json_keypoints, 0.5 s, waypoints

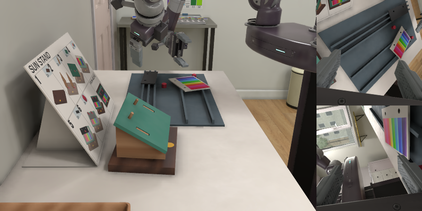R 328 -299 111, -9 98 -16, 2 -15 -99, 94. L 587 93 231, -16 -61 -78, -75 -43 50, 94. Base. Camera 826 981 443, -26 -89 -38, -96 28 1
{"right": {"points": [338.5, -417.4, 129.6, 326.8, -290.6, 167.1, 329.0, -308.1, 54.9]}, "left": {"points": [606.4, 166.7, 324.0, 544.4, 68.6, 259.2, 630.2, 118.1, 202.7]}, "base": [0.0, 0.0, 0.000]}

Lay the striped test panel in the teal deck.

{"right": {"points": [344.7, -405.1, 93.5, 333.3, -281.0, 111.4, 335.0, -293.6, 35.9]}, "left": {"points": [606.5, 166.7, 323.9, 544.5, 68.5, 259.2, 630.2, 118.0, 202.6]}, "base": [0.1, 0.2, 0.000]}
